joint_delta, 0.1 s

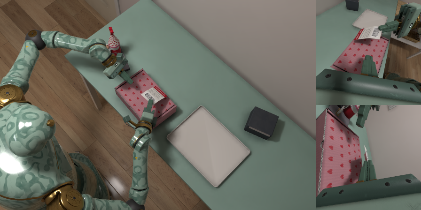R joints 49 27 -41 115 -157 53 -82, 592 -21 164, 67 69 -26, 30 6 95, 0. L joints 90 54 -77 105 -91 54 -39, 571 122 162, 30 -73 -62, -93 -38 0, 0. Torso joints 231. Base. Camera 320 -478 1439, 21 31 -93, 84 -55 1

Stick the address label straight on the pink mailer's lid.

R500501501500502499499499 L501498499500498500502500 B487539479
